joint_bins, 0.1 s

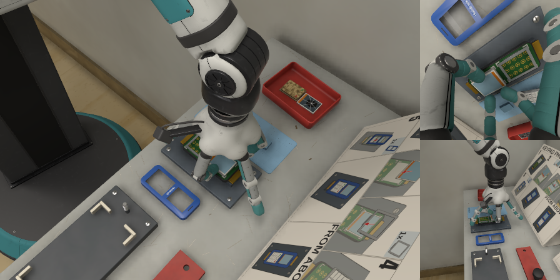R joints -27 44 95 0 41 -76, 569 258 37, 0 0 -100, -23 97 0, 33, tips 0 -25 133, 102 -33 137, 14 20 133, -14 20 133, -102 -33 138. Torso joints 758. Camera 821 29 658, -41 32 -85, 59 81 2

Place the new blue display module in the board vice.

128 128 128 128 128 128 30 128 128 128 128 128 128 128 128 128 128 128 128 128 128 128 128
